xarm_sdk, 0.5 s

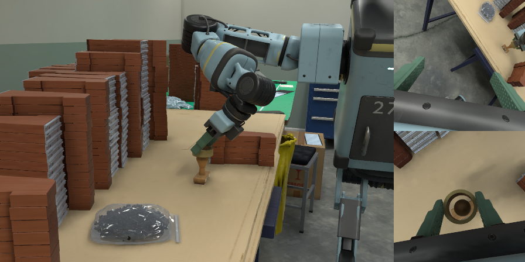R 282 -517 92, -14 -64 -76, -97 23 -1, 52. L 394 61 302, 31 -67 -67, -72 -63 29, 110. Camera 1233 -273 373, -94 -25 -24, -27 96 2
right.set_servo_cartesian([282.3, -516.6, 92.2, -179.3, -40.6, -103.5])
right.set_gripper_position(400)
left.set_servo_cartesian([393.9, 61.0, 302.5, 156.4, -42.7, -32.4])
left.set_gripper_position(850)

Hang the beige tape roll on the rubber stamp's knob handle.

right.set_servo_cartesian([282.7, -516.0, 45.3, -179.3, -40.6, -103.0])
right.set_gripper_position(362)
left.set_servo_cartesian([393.8, 61.0, 302.6, 156.4, -42.7, -32.4])
